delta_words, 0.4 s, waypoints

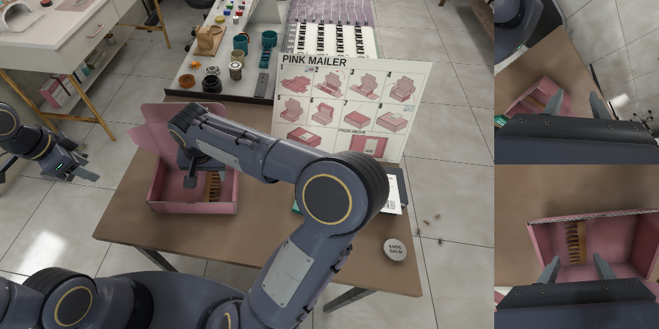R -121 595 378, 0 99 10, -100 0 3, 63. L -402 515 352, 18 96 20, -70 -2 72, 50. Base. Camera 677, -2 82 57, 100 3 0

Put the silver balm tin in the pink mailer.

R right 61 up 32 near 26 tipaway 0 open 3 L right 0 tipaway 0 B500500500
